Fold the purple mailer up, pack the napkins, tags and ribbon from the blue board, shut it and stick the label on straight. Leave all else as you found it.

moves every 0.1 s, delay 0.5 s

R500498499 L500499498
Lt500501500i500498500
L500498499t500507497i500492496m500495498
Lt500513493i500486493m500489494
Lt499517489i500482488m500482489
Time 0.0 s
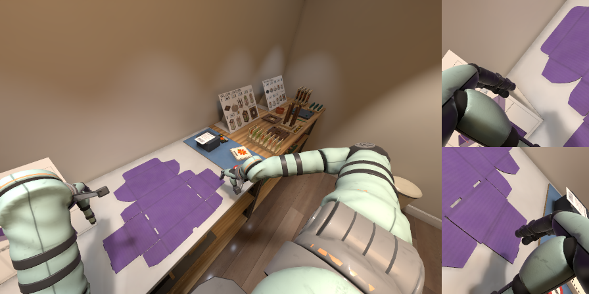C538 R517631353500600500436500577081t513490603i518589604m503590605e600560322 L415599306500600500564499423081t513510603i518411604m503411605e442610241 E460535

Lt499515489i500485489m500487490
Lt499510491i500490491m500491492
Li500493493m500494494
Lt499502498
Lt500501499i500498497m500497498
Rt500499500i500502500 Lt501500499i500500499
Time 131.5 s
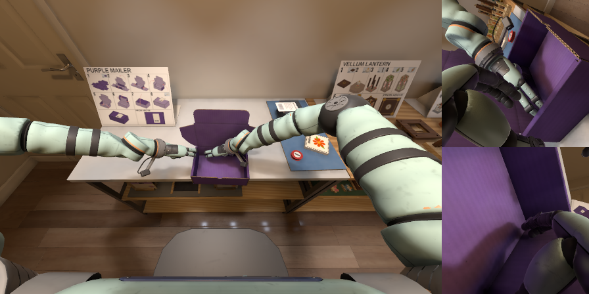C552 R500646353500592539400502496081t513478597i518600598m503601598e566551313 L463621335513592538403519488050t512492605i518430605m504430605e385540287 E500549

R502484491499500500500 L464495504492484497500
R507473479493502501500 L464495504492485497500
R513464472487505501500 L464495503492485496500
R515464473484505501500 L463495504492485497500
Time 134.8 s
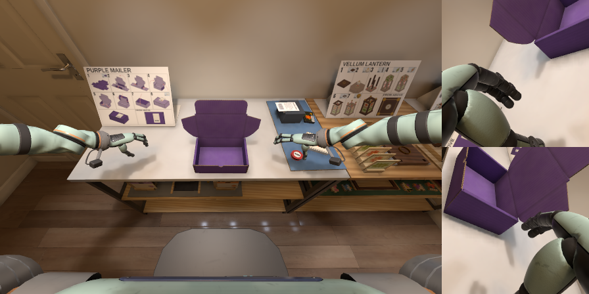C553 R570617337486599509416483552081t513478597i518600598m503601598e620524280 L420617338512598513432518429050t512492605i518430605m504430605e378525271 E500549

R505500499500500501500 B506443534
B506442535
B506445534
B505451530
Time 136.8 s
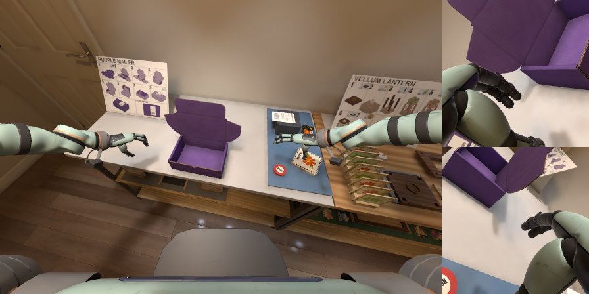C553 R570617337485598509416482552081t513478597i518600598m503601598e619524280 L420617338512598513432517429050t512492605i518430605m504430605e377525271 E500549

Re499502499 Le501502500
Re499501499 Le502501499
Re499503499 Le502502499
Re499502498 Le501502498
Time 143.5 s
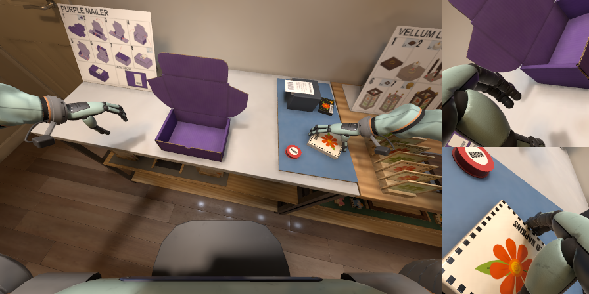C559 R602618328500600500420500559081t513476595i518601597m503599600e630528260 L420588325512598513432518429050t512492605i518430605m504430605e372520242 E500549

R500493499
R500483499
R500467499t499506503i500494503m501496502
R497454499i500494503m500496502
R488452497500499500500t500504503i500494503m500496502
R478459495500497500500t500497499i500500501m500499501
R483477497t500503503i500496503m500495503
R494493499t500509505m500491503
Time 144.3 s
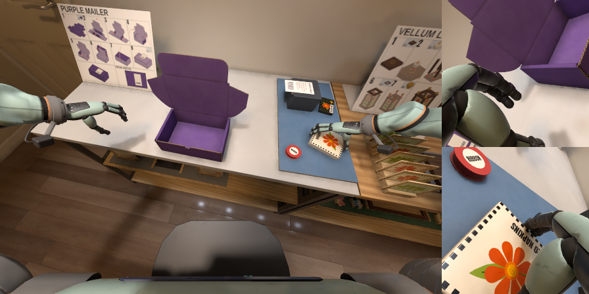C559 R602613327500600500420500559081t513478597i518597599m503597601e630525256 L420588325512598513432518429050t512492605i518430605m504430605e371520242 E500549

R499498500t500510505i500494503m500496502
Rt500509504i500495502m500496501
Ri500496501m500498500
Rt500497499i500504498m500504499
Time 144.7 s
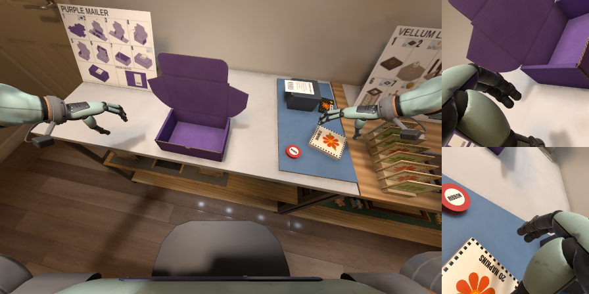C559 R597595327500600501418500557081t513481599i518593602m503593603e631521250 L420588325512598513432518429050t512492605i518430605m504430605e372520242 E500549

Rt500489495i500511494m500511495
Rt502484492i500516491m500512494
Rt500484490i500515490m500517489
Rt498487490i500514490m500516489
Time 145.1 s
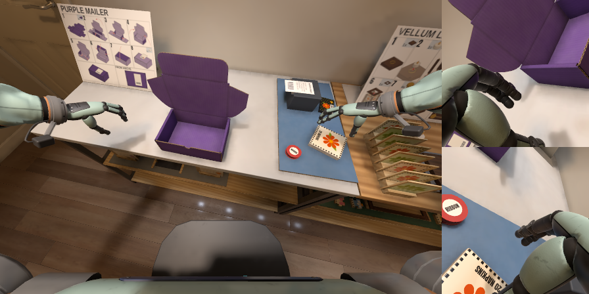C559 R596594327500600500418500557081t512491604i517587605m503587605e631521250 L420588325512598513432518429050t512492605i518430605m504430605e372520242 E500549

Rt497491492i500510492m500511492
Rm500506496
hold
Rt501499499m500501499
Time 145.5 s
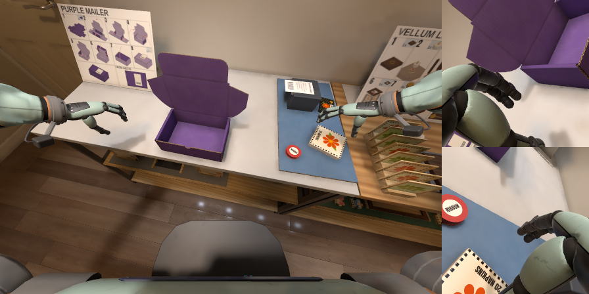C559 R596594327500600500418500557081t513480599i518598599m503597601e631521250 L420588325512598513432518429050t512492605i518430605m504430605e372520242 E500549

Rt502499499
hold
hold
Rt501500500
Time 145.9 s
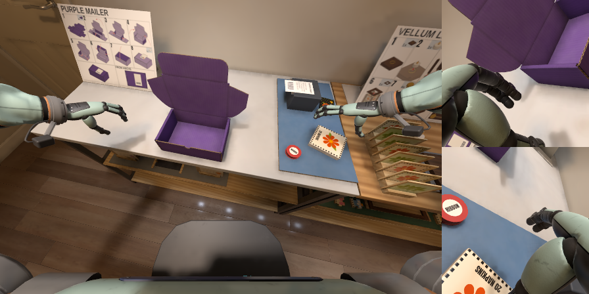C559 R596594327500600500418500557081t511469590i518609590m503610591e631521250 L420588325512598513432518429050t512492605i518430605m504430605e372520242 E500549

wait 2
R512500499500501500500
R523503500500503500500
R517517499
R506529499
R501521499
hold
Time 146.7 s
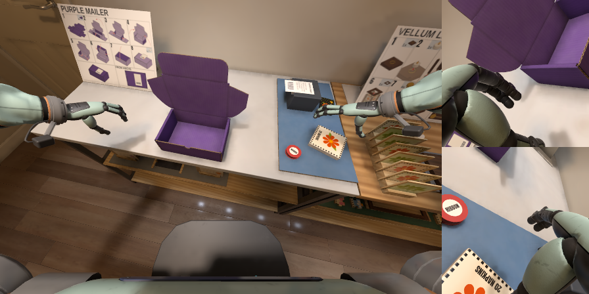C559 R598594327500600500418500558081t513469589i518610590m503611591e631521250 L420588325512598513432518429050t512492605i518430605m504430605e372520242 E500549

R499499499
hold
R500501499
R502517499
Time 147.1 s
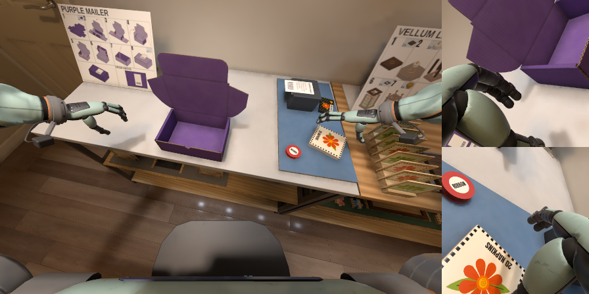C559 R602604327500600500420500559081t513469589i518610590m503611591e631523253 L420588325512598513432518429050t512492605i518430605m504430605e371520242 E500549

R504532499
R503531499
R501521499
R500509498
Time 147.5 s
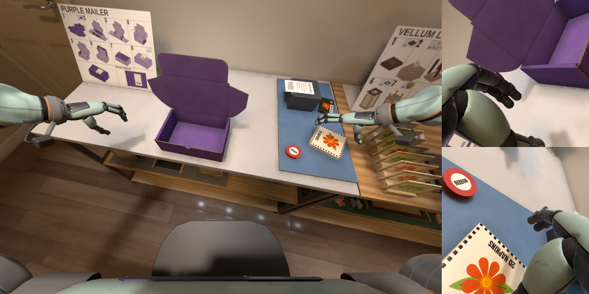C559 R602604327500600500420500559081t513469589i518610590m503611591e631523253 L420588325512598513432518429050t512492605i518430605m504430605e372520242 E500549

hold
hold
R500499499
Rt500502502i500498502m500497502
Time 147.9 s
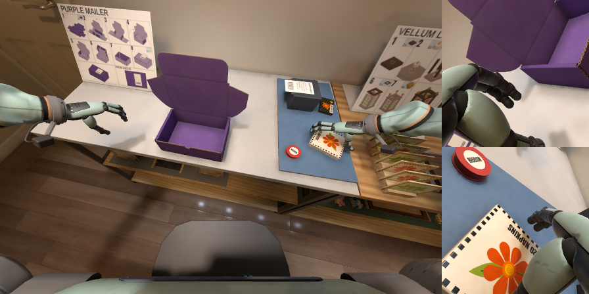C559 R603616327500600499420500559081t513469589i518610590m503611591e630527257 L420588325512598513432518429050t512492605i518430605m504430605e372520242 E500549

Rt500508507i500492507m500492507
Rt500511509i500489509m500488509
Rt500510508i500488509m500488509
Rt500501502i500494505m500488508
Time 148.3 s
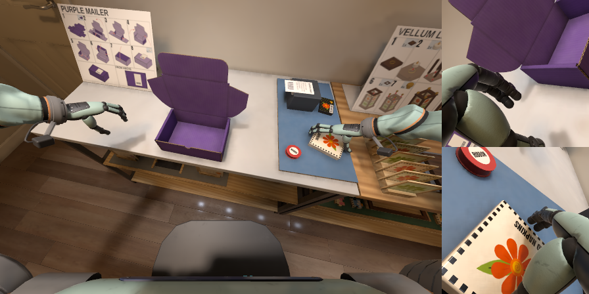C559 R604618327500600500420500559081t513469589i518610590m503611591e630528259 L420588325512598513432518429050t512492605i518430605m504430605e372520242 E500549

Rt500498497i500496502m500500499
Rt500504500i500493502m500500498
Rt500511505i500490503m500499498
Rt500514507m500496500
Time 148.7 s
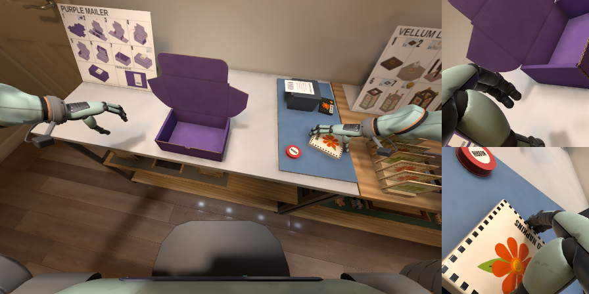C559 R604617327500600500420500559081t513475595i518603596m503602598e630528258 L420588325512598513432518429050t512492605i518430605m504430605e372520242 E500549

Rt499509505i500495502m500497501
Rt499507504i500496502
Ri500495503
Rt499508504i500491505m500494503
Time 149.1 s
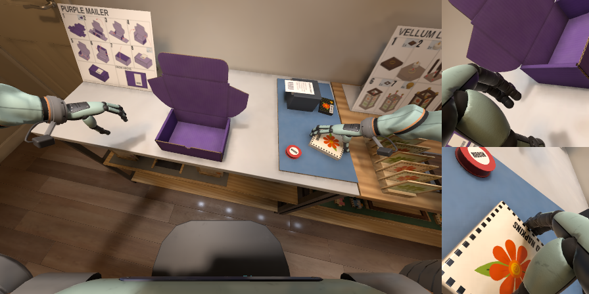C559 R604617327500600500420500560081t513473593i518600597m503600599e630528258 L420588325512598513432518429050t512492605i518430605m504430605e372520242 E500549

Rt499510504i500489505m500493503
Rt500511505i500488505m500492503
Rt500512505i500488505m500492503
Rt500513506i500488505
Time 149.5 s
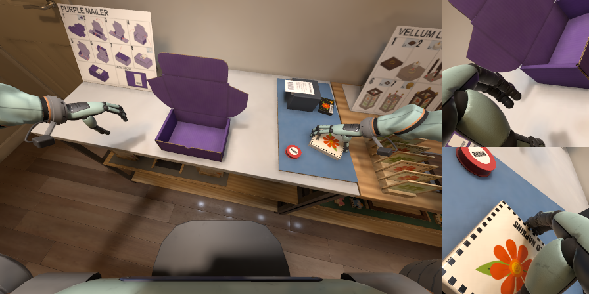C559 R604618327500600500420500560081t513477596i518600597m503599599e630528259 L420588325512598513432518429050t512492605i518430605m504430605e372520242 E500549

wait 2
R500500499
R500499499
R500493499
R500484499
R499467499
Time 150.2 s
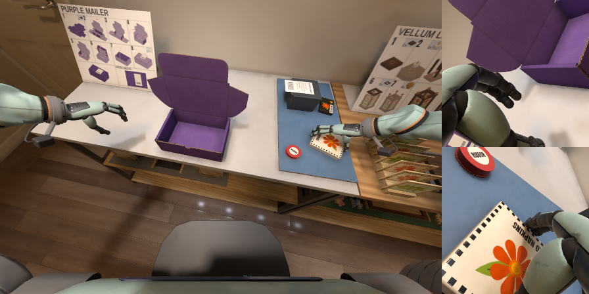C559 R604617327499600500420499560081t513479597i518599598m503598601e630528258 L420588325512598513432518429050t512492605i518430605m504430605e372520242 E500549

R497453499
R488451497500498500500
R476458495500497500500
R462473495500496500500
R453488493500495500500t500513505i499489505m500492502
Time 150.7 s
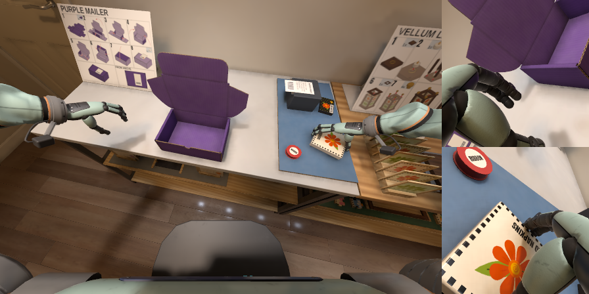C559 R603614327500600500420500559081t513479598i518599599m503598601e630527257 L420588325512598513432518429050t512492605i518430605m504430605e371520242 E500549

R449495492500494500500e493492516
R447497492500494501500
R448498491500494501500
R448498491500494501500
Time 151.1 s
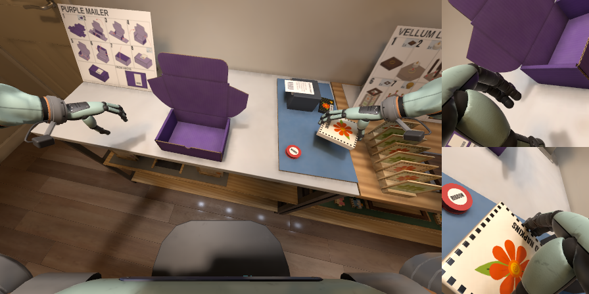C559 R596594326500600501418500557081t513479598i518599599m503598601e631521250 L420588325512598513432518429050t512492605i518430605m504430605e372520242 E500549

R448498491500494501500
R448499491500494501500
R448499492500494500500
R448499493500494500500e468484537
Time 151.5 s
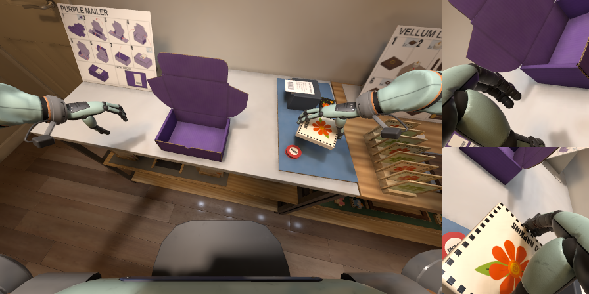C559 R576592323501600500414500551081t513479598i518599599m503597601e629518254 L420588325512598513432518429050t512492605i518430605m504430605e372520242 E500549

R447499496500494501500e462485538
R447500500500494501500
R448501505500495501500
R449501510501495501500e454498533
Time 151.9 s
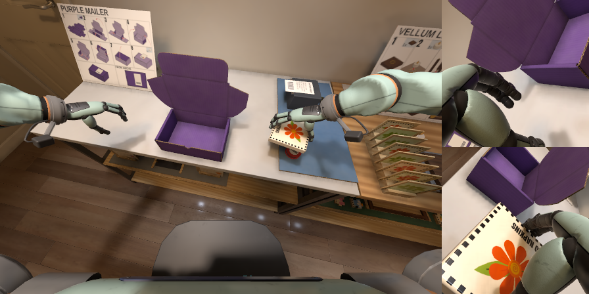C559 R550592319501600500409500542081t513479598i518599599m503597601e619513271 L420588325512598513432518429050t512492605i518430605m504430605e372520242 E500549

R450501512501494501500e455504529
R450501513500494501500
R450502514500495501500
R450502514501496501500t499512504i499489504m501492502
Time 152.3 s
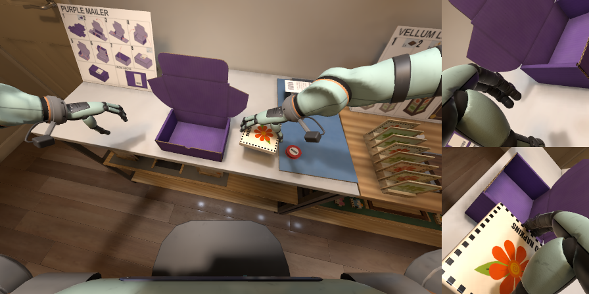C559 R527593319501600500406501533081t514479598i518599599m503597601e601507287 L420588325512598513432518429050t512492605i518430605m504430605e372520242 E500549

R450502513
R450503512501499501500
R450503512
R453503511
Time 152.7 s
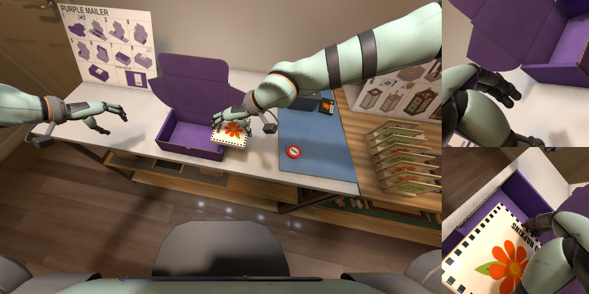C559 R507594323501600499403501526081t514479598i518599599m503597601e586509296 L420588325512598513432518429050t512492605i518430605m504430605e372520242 E500549

R471501506
R491499502
Rt498511504m500490502
hold
